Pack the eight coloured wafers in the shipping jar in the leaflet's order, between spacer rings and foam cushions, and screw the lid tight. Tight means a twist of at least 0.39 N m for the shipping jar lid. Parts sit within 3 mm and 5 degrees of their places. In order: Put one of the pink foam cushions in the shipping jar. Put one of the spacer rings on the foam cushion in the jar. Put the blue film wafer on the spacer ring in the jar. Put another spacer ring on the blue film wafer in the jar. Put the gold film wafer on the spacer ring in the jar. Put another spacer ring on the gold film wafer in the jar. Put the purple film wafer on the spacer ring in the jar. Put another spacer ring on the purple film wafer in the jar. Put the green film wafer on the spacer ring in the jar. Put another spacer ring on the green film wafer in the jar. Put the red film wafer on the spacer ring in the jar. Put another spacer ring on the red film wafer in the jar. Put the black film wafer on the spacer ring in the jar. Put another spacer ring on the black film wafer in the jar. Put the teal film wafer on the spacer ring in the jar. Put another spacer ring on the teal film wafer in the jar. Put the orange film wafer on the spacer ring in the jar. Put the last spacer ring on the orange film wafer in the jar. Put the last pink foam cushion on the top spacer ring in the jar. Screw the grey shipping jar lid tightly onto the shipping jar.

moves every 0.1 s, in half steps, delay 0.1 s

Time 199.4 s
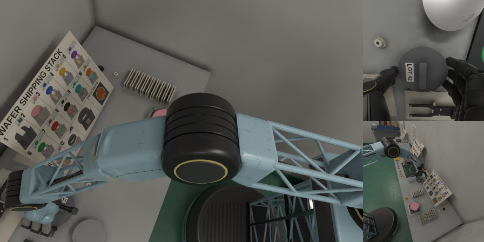C562 R440739283500600500467500406112t500430676i530558678m500565678r470558678e524593290

R533404531
R548418545
R561440560
R577466574
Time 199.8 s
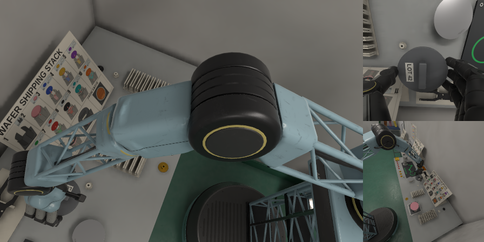C562 R447722290500600500467500406112t500430676i530557678m500565678r470557678e530574295

R590486586
R602498597
R608500605
R613498609
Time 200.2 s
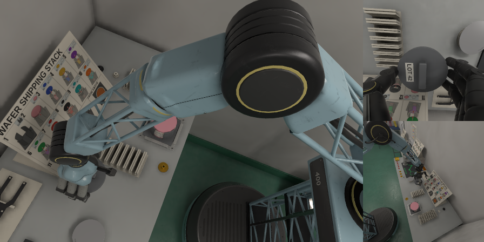C562 R466719309500600500467500406112t500430676i530557678m500565678r470557678e538561306

R613498609
R615500608
R613500609
R612498608
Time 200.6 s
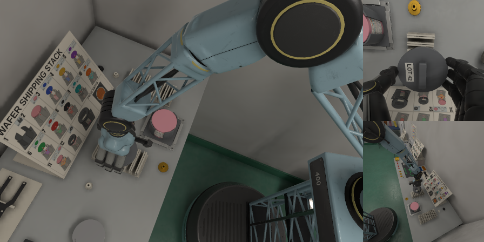C562 R490719331500600500467500406112t500430676i530557678m500565678r470557678e549551321

R610498604
R601500596
R590500586
R576500572
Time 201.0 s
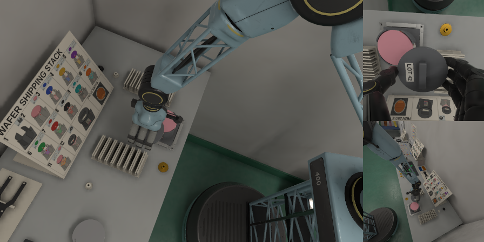C562 R512719352500600500467500406112t500430676i530557678m500565678r470557678e562546336

R562498559
R546506543
R531516532
R520524518
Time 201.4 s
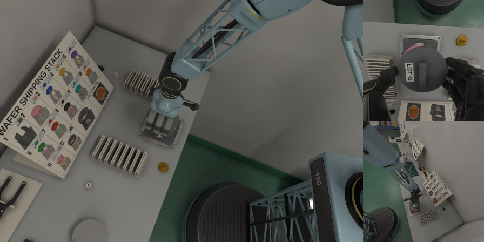C562 R524719363500600500467500406112t500430676i530557678m500565678r470557678e570545345

R508522509
R504516502
hold
hold
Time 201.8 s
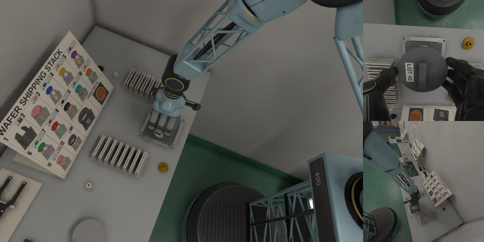C562 R526724365500600500467500406112t500430676i530557678m500565678r470557678e570548348

hold
hold
R499502498
R499504498
R499506498
